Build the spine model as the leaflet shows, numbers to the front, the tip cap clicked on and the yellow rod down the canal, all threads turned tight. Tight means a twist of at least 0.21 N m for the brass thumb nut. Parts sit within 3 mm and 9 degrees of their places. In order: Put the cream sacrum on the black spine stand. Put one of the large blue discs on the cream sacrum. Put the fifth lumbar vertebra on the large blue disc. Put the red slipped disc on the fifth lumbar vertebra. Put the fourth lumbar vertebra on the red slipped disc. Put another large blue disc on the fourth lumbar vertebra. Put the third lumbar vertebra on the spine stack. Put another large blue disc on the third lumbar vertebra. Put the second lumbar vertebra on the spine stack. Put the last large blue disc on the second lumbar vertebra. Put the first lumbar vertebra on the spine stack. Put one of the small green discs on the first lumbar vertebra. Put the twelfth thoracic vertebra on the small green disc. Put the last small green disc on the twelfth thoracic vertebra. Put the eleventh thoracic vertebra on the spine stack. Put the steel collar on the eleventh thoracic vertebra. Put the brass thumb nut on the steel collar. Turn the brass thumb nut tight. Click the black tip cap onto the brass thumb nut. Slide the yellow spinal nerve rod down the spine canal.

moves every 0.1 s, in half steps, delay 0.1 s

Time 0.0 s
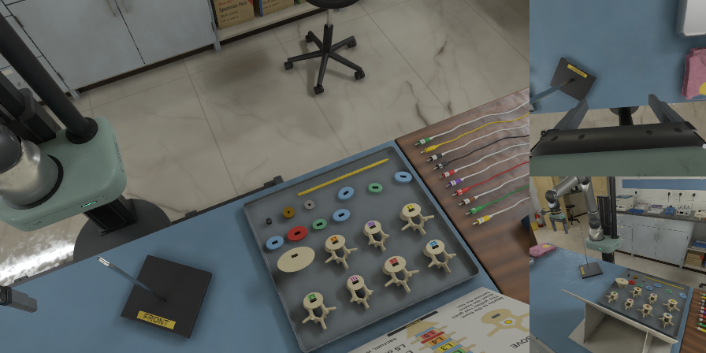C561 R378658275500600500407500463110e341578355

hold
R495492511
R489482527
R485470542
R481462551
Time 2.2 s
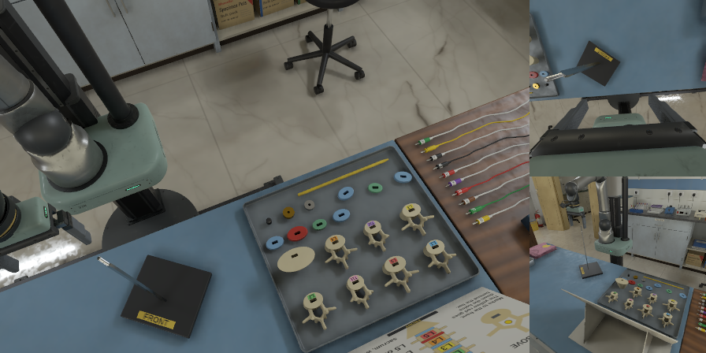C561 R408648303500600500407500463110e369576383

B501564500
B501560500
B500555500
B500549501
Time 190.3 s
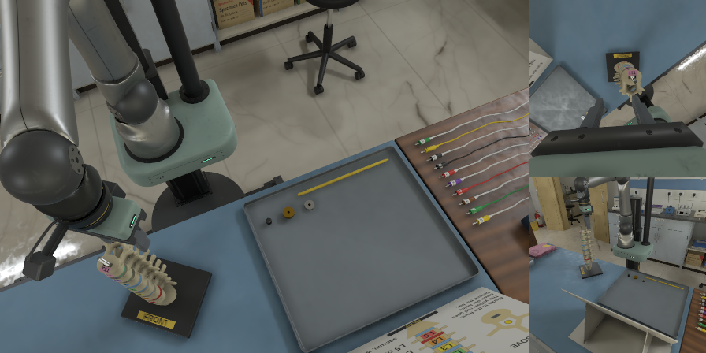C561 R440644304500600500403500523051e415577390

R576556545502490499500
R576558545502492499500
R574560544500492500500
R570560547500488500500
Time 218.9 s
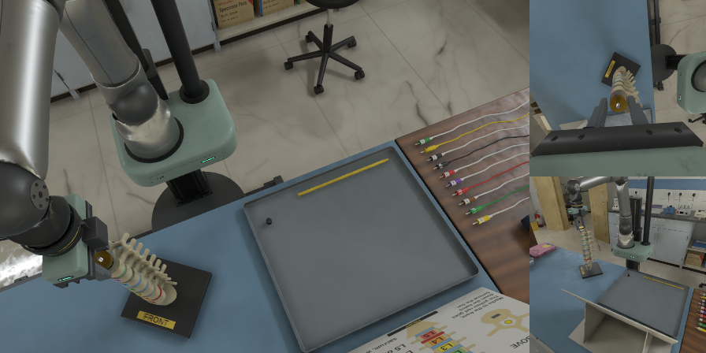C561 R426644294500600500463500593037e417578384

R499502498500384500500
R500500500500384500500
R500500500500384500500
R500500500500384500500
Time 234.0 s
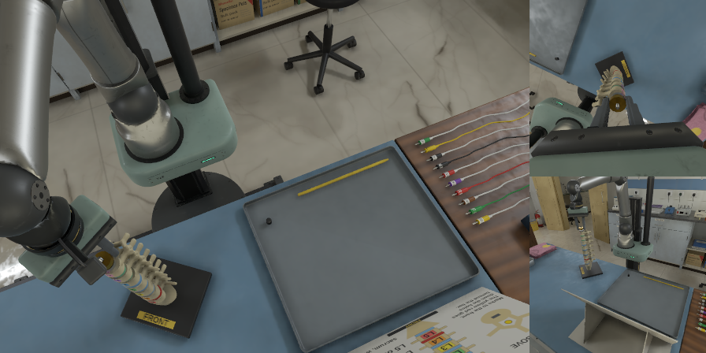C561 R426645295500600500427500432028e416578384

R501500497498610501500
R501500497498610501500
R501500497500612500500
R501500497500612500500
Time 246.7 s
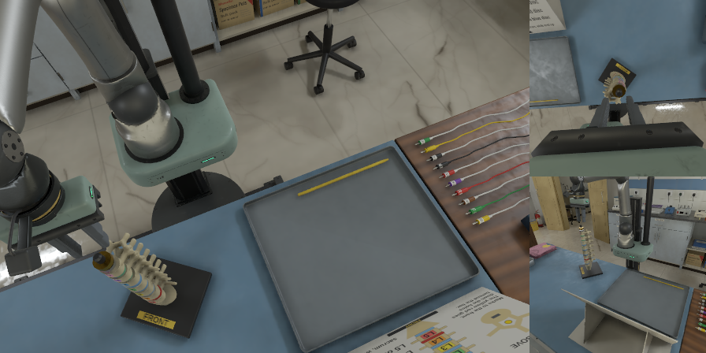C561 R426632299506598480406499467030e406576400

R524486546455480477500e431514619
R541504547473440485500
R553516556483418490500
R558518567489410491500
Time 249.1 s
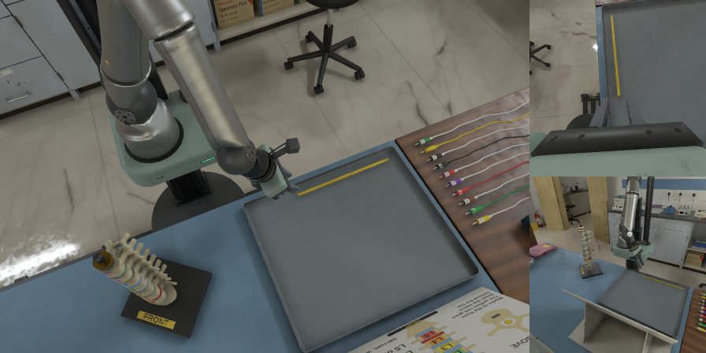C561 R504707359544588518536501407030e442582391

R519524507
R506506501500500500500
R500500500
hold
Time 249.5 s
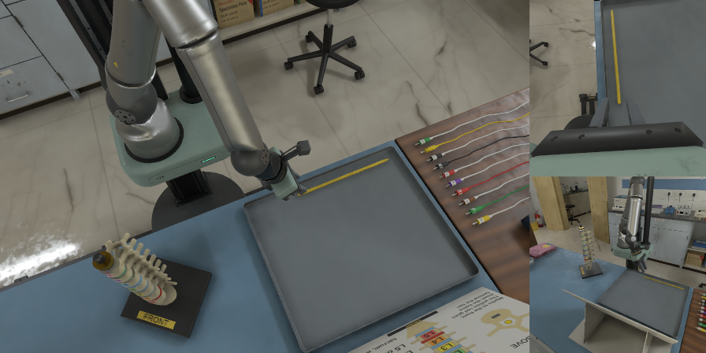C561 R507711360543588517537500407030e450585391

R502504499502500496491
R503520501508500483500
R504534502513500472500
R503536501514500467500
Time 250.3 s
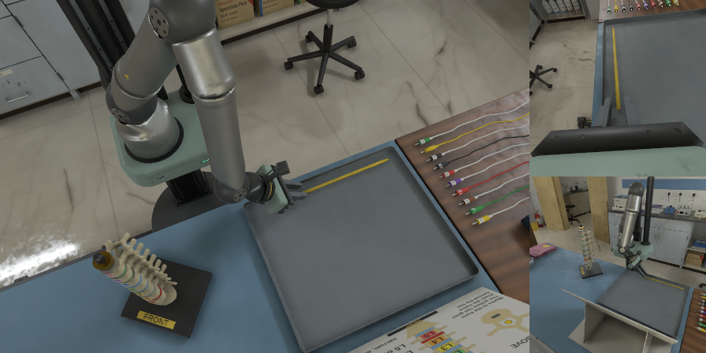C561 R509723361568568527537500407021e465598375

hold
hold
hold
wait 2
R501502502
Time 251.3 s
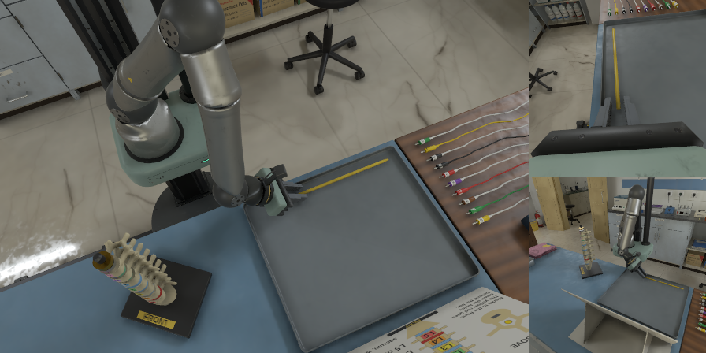C561 R509724361569567528537500407021e466599375

R500500500500500500479
hold
hold
hold
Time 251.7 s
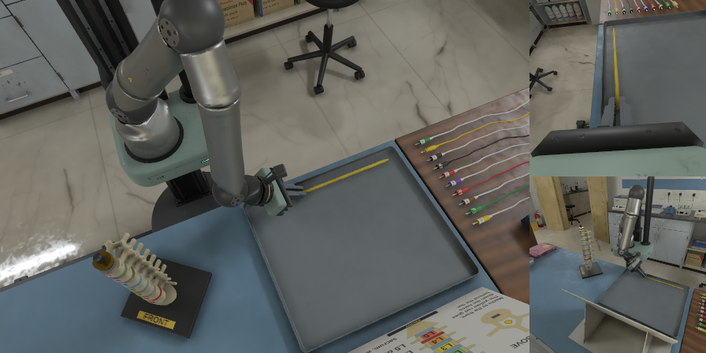C561 R509724361569567528537500407007e466599375

hold
R502484492498498504500
R502458482496496512500
R498436472492494517500
R499424467491492518500
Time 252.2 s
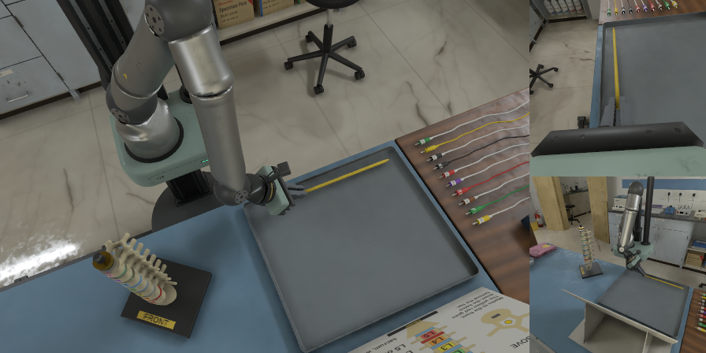C561 R509715358563573527540500408007e457592379

R491418465492492517500
R481414469492494517500
R472420473490492521500
R465432480490486524500
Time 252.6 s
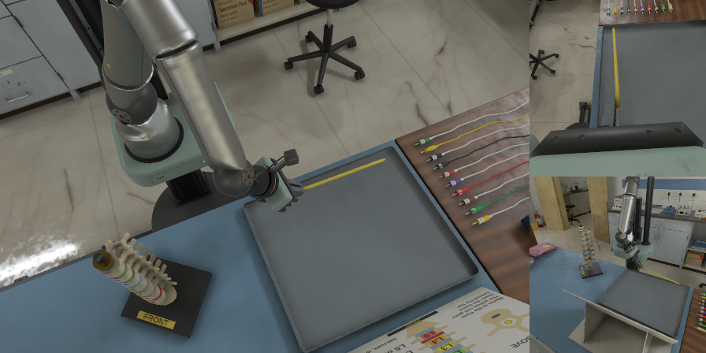C561 R505697350550583525545500411007e441582387

R459430482487484523500
R451418478487486523500
R447410475487486523500
R446408474487486523500
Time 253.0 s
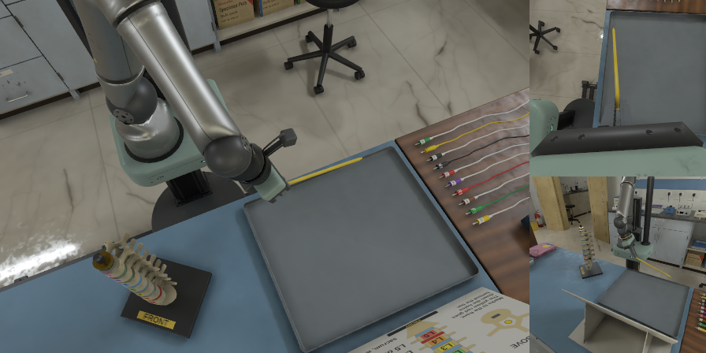C561 R496681346534591521553500415007e430579391

R444406475486486522500
R444406475486484522500
R446406474486484522500
R449406474485486520500
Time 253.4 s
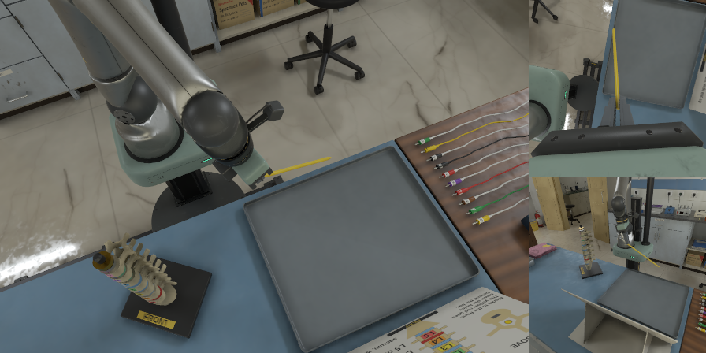C561 R482658339515598511563499422007e413576395

R447406475485486520500
R446406474485486520500e468500500
R448406473485486520500
R449404474483484518500
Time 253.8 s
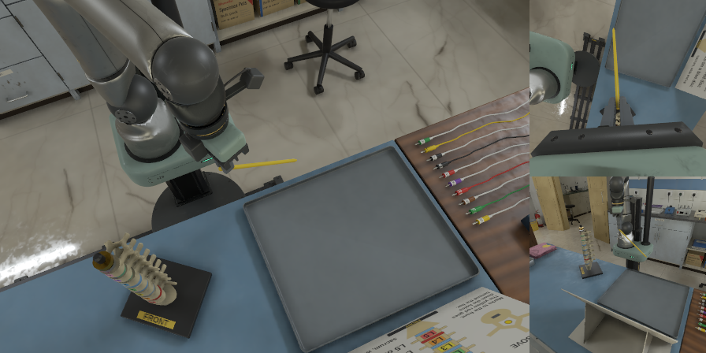C561 R470636333501600499570499429007e405576396

R449404474483484518500
R448404473483486518500
R450404473481486518500
R450404473481484518500
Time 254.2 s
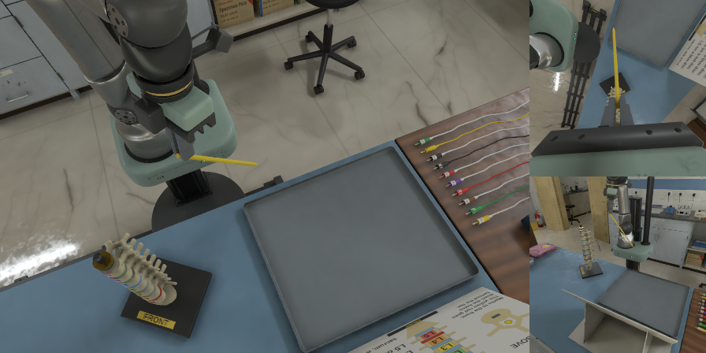C561 R459614327489598484578499437007e401576397

R450404473482484517500
R452404472481486515500
R454408475480486516500
R459418475478484517500
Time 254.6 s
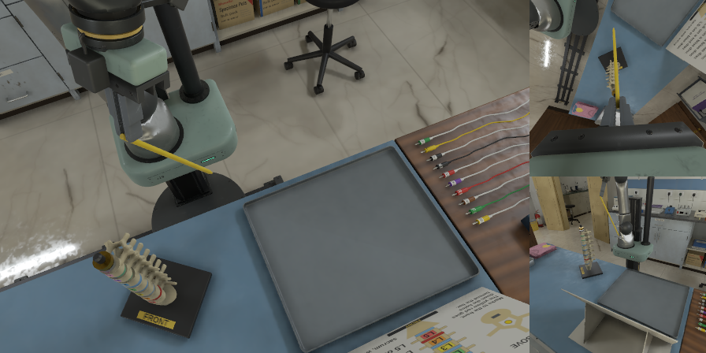C561 R449595321481593470583499444007e401576397

R459430468477488516500
R452440458477498516500
R450456447475506517500
R452476440473510518500e499500496
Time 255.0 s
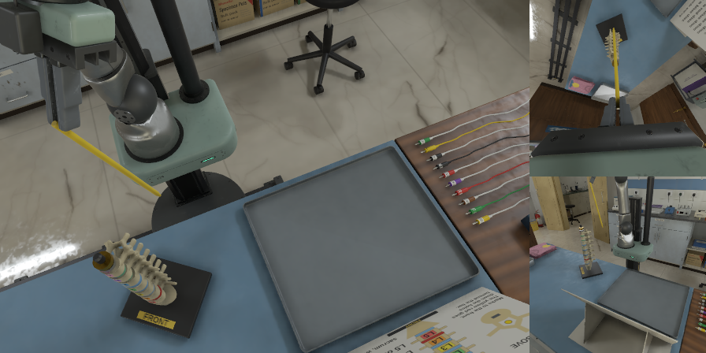C561 R437579311470582451585500447007e401576398

R457496447480510513500e492502496
R464514461490506507500
R477516477495502503500
hold
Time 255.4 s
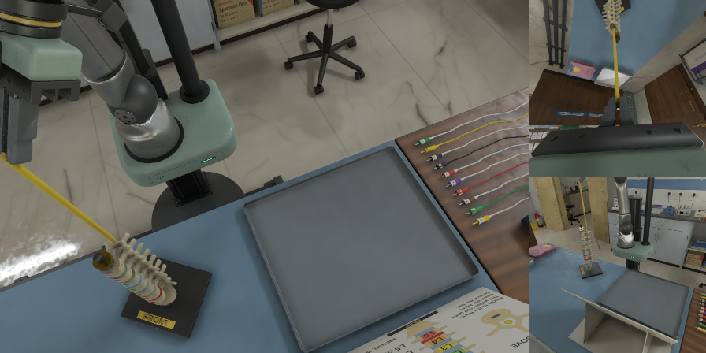C561 R428580302462574445582500443007e399576397

R502502499
hold
hold
hold
R500514500
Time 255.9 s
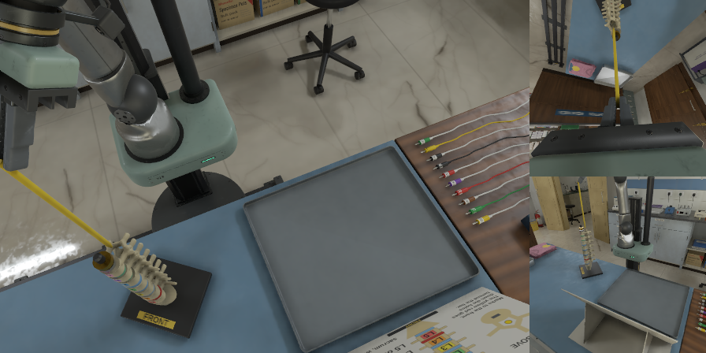C561 R428581302462574445582500443007e399576397

R500532500
R498550501500496500500
R500566500500494500500
R500584500502494499500
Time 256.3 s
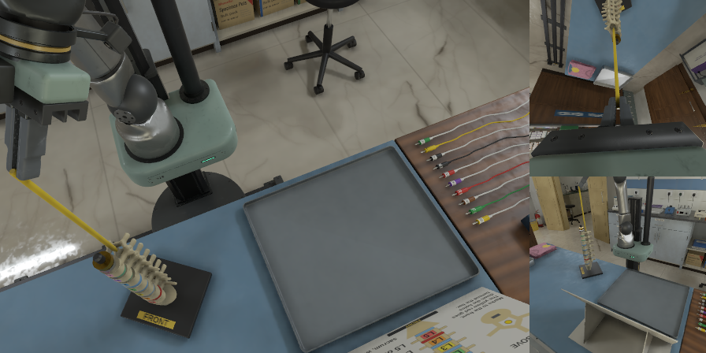C561 R428589302463574444583500445007e393577399

R500598500502492499500
R497602499502490499500e456510506
R498604501502490499500e462510501
R500606500500492500500e473506504
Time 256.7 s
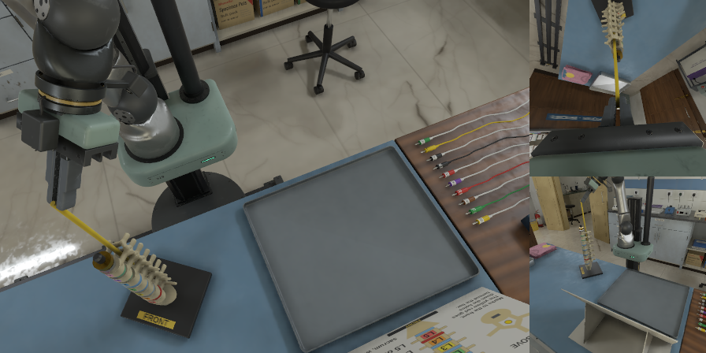C561 R428611302467575442587500450007e385579400

R500602500500492500500e482504502
R500590500502492499500
R500578500
R500566500502498499500
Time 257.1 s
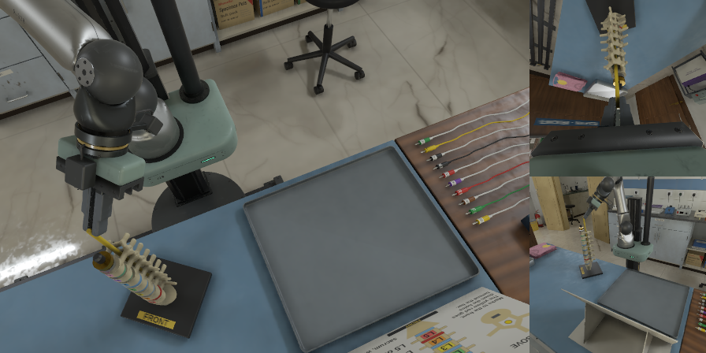C561 R428633302470575441589500455007e383579400

R500554500
R498530501
hold
hold
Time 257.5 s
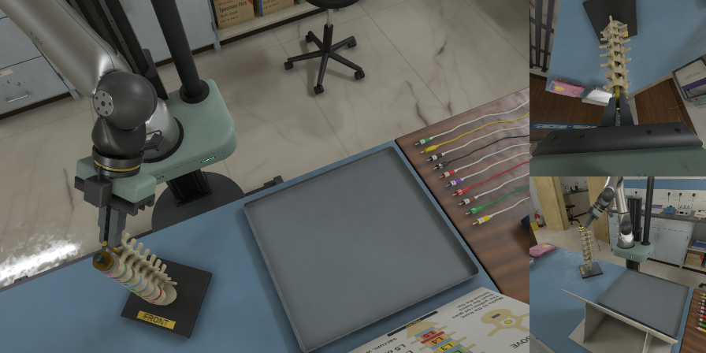C561 R428642302471575441590500456007e384579400

hold
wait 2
R502500499
hold
hold
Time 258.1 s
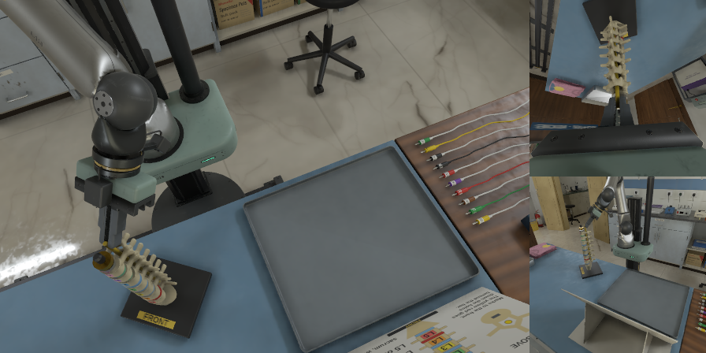C561 R428642301471575441590500456007e385579400

R500498500
hold
hold
R499508498
R498516497
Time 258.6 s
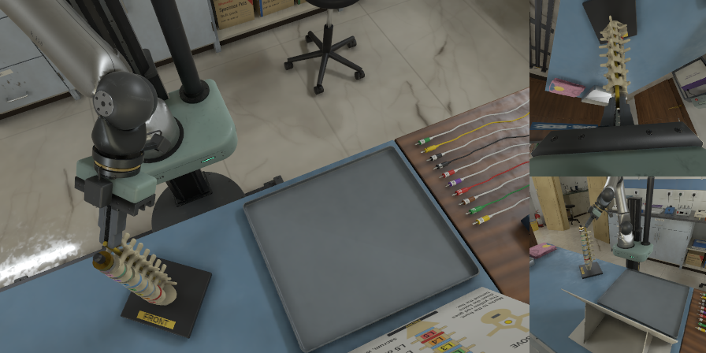C561 R428642301471575441590500456007e385579400

R499514496
R501508497
R500504500
R498502501
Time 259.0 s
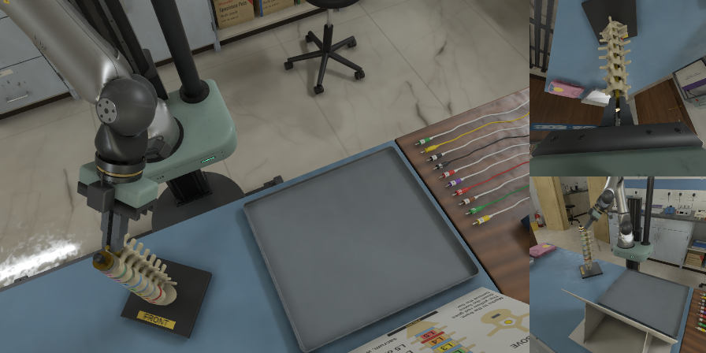C561 R428645301471575441590500456007e386579400

hold
hold
R500502500502500499500
R500504500
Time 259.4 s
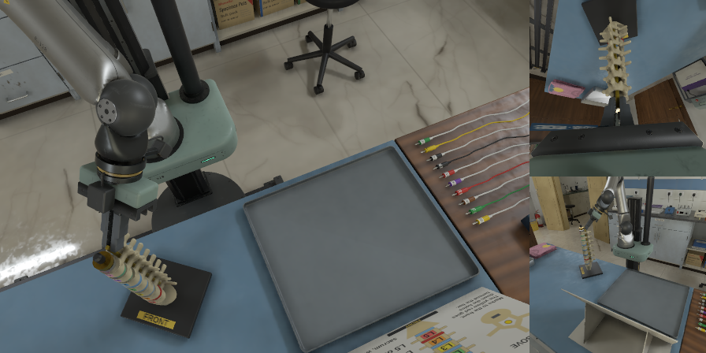C561 R428645301471576442590500456007e386579400

hold
hold
R500500500500500500511
hold
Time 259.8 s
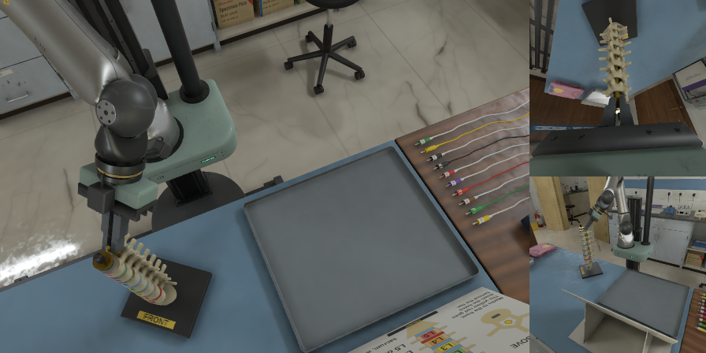C561 R428645301471576442590500456018e386579400

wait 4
R501498502
R505486511
R510470522
R515452529e474508501
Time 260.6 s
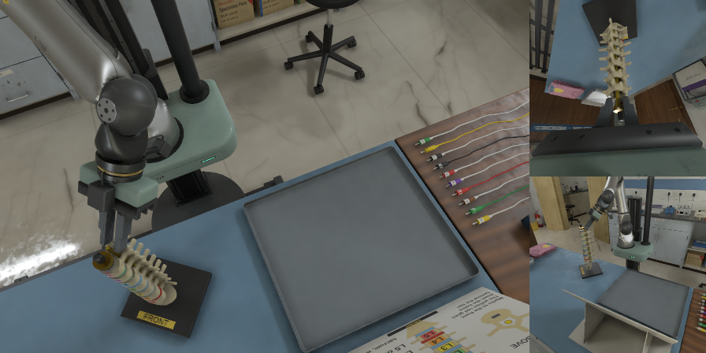C561 R429643303471576442590500456018e384579401

R517436532
R518422534
R517418536
R516430530
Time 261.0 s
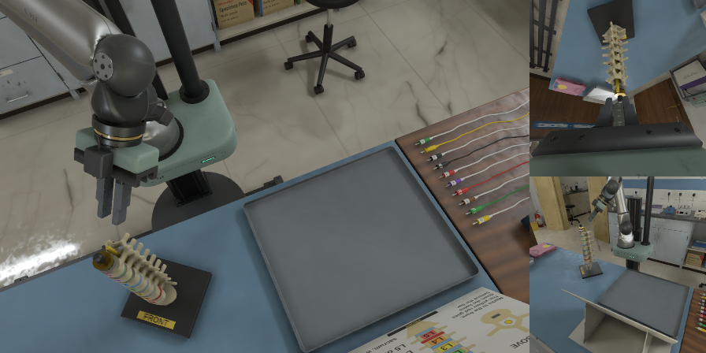C561 R433628310471576441590500456018e379581402

R512448521
R507472510
hold
hold
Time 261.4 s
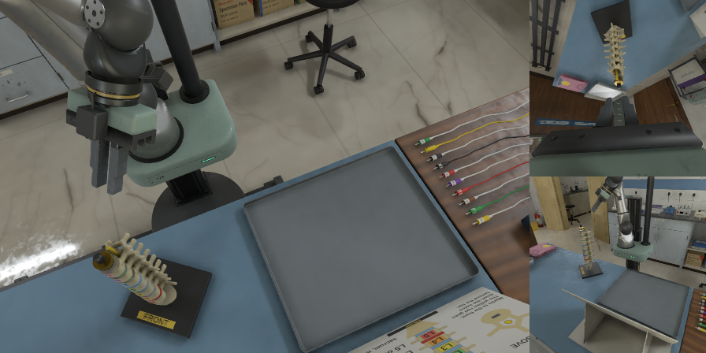C561 R435618314471576442590500456018e379581402

hold
hold
hold
hold
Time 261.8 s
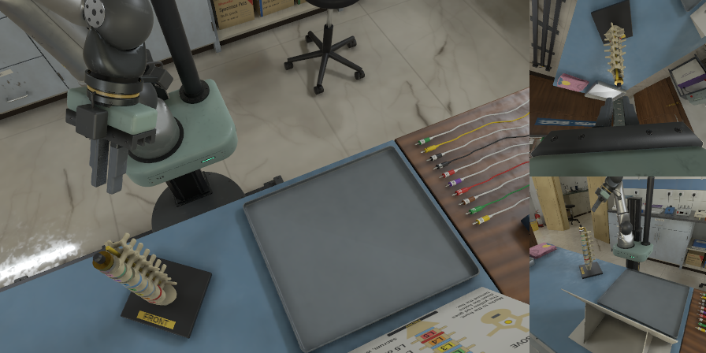C561 R435618314471576442590500456018e379581402

hold
hold
hold
hold
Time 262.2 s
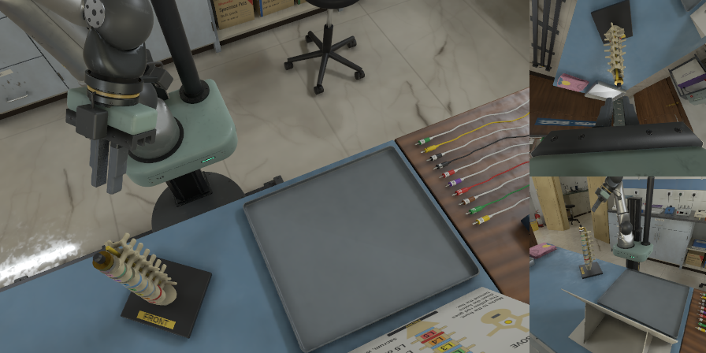C561 R435618314471576442590500456018e380581402

done
